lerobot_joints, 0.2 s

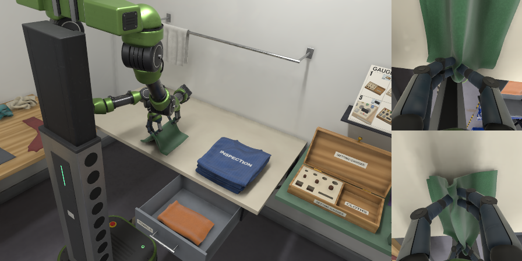R joints -19 29 53 40 -73 99, 603 30 886, 0 0 -100, 2 -100 0, 4, tips 0 -14 144, 12 7 147, -12 7 146. L joints -21 -3 97 37 -78 112, 423 21 888, -1 -1 -100, 6 -100 1, 2, tips 0 8 144, 12 -11 146, -12 -11 146. Torso joints 758. Base. Camera -682 -958 1854, 72 45 -53, 57 -81 8
{"right_j1.pos": -19.1, "right_j2.pos": 29.5, "right_j3.pos": 53.2, "right_j4.pos": 39.7, "right_j5.pos": -72.8, "right_j6.pos": 98.9, "right_grip.pos": 3, "right_thumb_x.pos": 0.0, "right_thumb_y.pos": -14.4, "right_thumb_z.pos": 144.4, "right_index_x.pos": 11.5, "right_index_y.pos": 7.2, "right_index_z.pos": 146.5, "right_middle_x.pos": -11.5, "right_middle_y.pos": 6.6, "right_middle_z.pos": 145.9, "left_j1.pos": -20.7, "left_j2.pos": -3.1, "left_j3.pos": 97.5, "left_j4.pos": 37.2, "left_j5.pos": -78.2, "left_j6.pos": 112.0, "left_grip.pos": 1, "left_thumb_x.pos": 0.0, "left_thumb_y.pos": 7.8, "left_thumb_z.pos": 143.6, "left_index_x.pos": 11.5, "left_index_y.pos": -10.9, "left_index_z.pos": 146.4, "left_middle_x.pos": -11.5, "left_middle_y.pos": -11.3, "left_middle_z.pos": 146.5, "t1.pos": 757.8, "forward.pos": 0.0, "left.pos": 0.0, "turn_left.pos": 0.0}

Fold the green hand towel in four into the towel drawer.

{"right_j1.pos": -19.0, "right_j2.pos": 28.2, "right_j3.pos": 60.8, "right_j4.pos": 38.6, "right_j5.pos": -77.8, "right_j6.pos": 103.1, "right_grip.pos": 0, "right_thumb_x.pos": 0.0, "right_thumb_y.pos": 1.9, "right_thumb_z.pos": 137.5, "right_index_x.pos": 11.5, "right_index_y.pos": -6.6, "right_index_z.pos": 139.8, "right_middle_x.pos": -11.5, "right_middle_y.pos": -6.4, "right_middle_z.pos": 140.2, "left_j1.pos": -20.7, "left_j2.pos": -3.0, "left_j3.pos": 102.6, "left_j4.pos": 36.7, "left_j5.pos": -82.6, "left_j6.pos": 115.2, "left_grip.pos": 0, "left_thumb_x.pos": 0.0, "left_thumb_y.pos": -6.9, "left_thumb_z.pos": 136.7, "left_index_x.pos": 11.5, "left_index_y.pos": 2.8, "left_index_z.pos": 140.1, "left_middle_x.pos": -11.5, "left_middle_y.pos": 3.8, "left_middle_z.pos": 140.3, "t1.pos": 757.9, "forward.pos": 0.0, "left.pos": 0.0, "turn_left.pos": 0.0}
